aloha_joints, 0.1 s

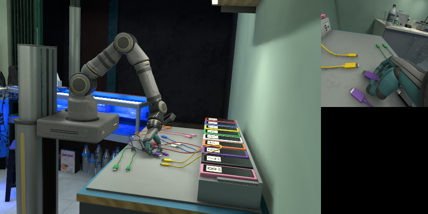R joints -5 37 -3 119 117 -48 13, 429 -130 863, 43 -25 -87, -58 -81 -5, 5, tips 15 27 90, 15 51 91, 5 37 56. Torso joints 587. Base. Camera 618 -1233 1250, -16 97 -17, 98 17 6
[-0.082, 0.652, -0.057, 2.075, 2.035, -0.834, 0.227, 0.06, 0.015, 0.027, 0.090, 0.015, 0.051, 0.091, 0.005, 0.037, 0.056, 0.587, 0.000, 0.000, 0.000]

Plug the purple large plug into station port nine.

[-0.033, 0.519, -0.061, 2.109, 2.043, -0.845, 0.090, 0.00, 0.015, 0.029, 0.089, 0.015, 0.048, 0.090, 0.005, 0.037, 0.054, 0.588, 0.000, 0.000, 0.000]
